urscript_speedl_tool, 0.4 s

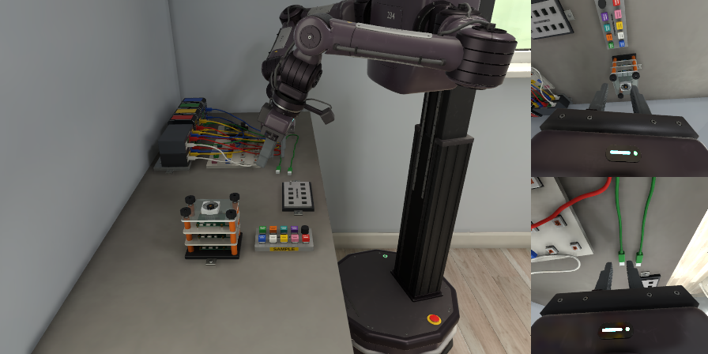R 23 586 1264, -5 92 -38, 99 0 -11, 25. L -12 391 832, -37 93 9, -26 -1 -97, 40. Base. Camera 640, -1 47 88, 100 3 0

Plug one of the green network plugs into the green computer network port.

speedl(in_tool([0.008, 0.010, 0.090, 0.03, -0.05, 0.08]), a=5) # right
rq_move(197) # right
speedl(in_tool([0.000, 0.000, 0.000, 0.00, 0.00, 0.00]), a=5) # left
rq_move(162) # left
set_base([0.000, 0.000, 0.000])
